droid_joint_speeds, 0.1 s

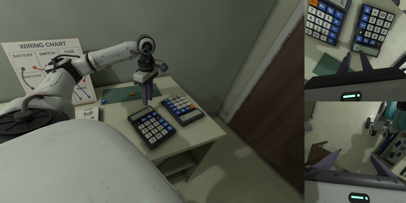R joints 12 128 16 99 -46 108 -163, 300 -410 325, 0 0 -100, 0 100 0, 128. L joints 71 77 -58 108 -90 104 -40, 397 408 76, -1 -1 -100, -94 -33 1, 35. Torso joints 257. Base. Head 49 40. Camera 126 64 436, 51 57 -64, 75 -66 0

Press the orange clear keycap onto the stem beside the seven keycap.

[-0.01, 0.00, 0.00, -0.01, 0.00, 0.00, -0.01, 0.00, -0.08, 0.18, 0.02, -0.60, -0.08, -0.06, -0.12, 0.73, 0.000, 0.000, 0.000, 0.00, 0.00, 0.00]
